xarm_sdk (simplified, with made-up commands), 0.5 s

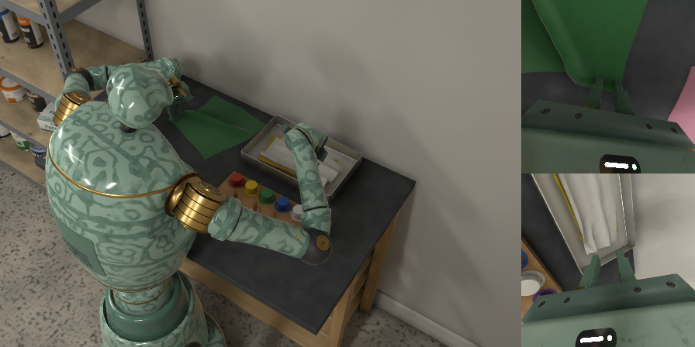R 551 -244 147, 56 8 -82, 81 11 57, 30. L 476 330 14, 0 -1 -100, -97 23 0, 20. Base. Camera -454 -910 1413, 49 44 -75, 67 -74 0
right.set_servo_cartesian([550.8, -243.7, 146.7, 145.2, -0.3, 97.6])
right.set_gripper_position(230)
left.set_servo_cartesian([476.3, 330.0, 13.7, -179.9, -0.3, -103.2])
left.set_gripper_position(156)
base.move(0.0, 0.0, 0.0)

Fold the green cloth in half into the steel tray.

right.set_servo_cartesian([550.9, -244.2, 147.0, 145.2, -0.3, 97.7])
left.set_servo_cartesian([451.4, 310.7, 11.2, -180.2, -0.7, -96.2])
left.set_gripper_position(155)
base.move(0.1, -0.1, 0.0)
